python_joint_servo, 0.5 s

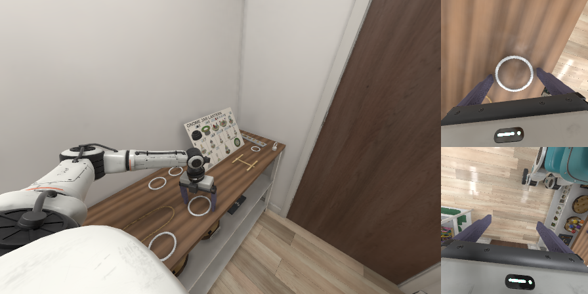R joints 153 69 -115 122 -53 108 -126, 295 -304 376, 0 0 -100, 0 100 0, 128. L joints 45 71 -63 100 74 -77 -128, 406 406 14, 0 0 -100, 40 -92 0, 123. Torso joints 397. Base. Head 40 32. Camera 139 58 588, 65 55 -53, 64 -77 0
right.servo_j([2.667, 1.201, -2.009, 2.128, -0.932, 1.877, -2.198])
right.gripper.move(0.128)
left.servo_j([0.791, 1.232, -1.098, 1.752, 1.287, -1.351, -2.239])
left.gripper.move(0.123)
torso.move(0.397)
base.move(0.000, 0.000, 0.000)
head.move(0.698, 0.559)

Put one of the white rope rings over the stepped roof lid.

right.servo_j([2.668, 1.202, -2.008, 2.129, -0.932, 1.878, -2.197])
left.servo_j([0.804, 1.258, -1.084, 1.783, 1.306, -1.375, -2.227])
left.gripper.move(0.096)
head.move(0.697, 0.559)
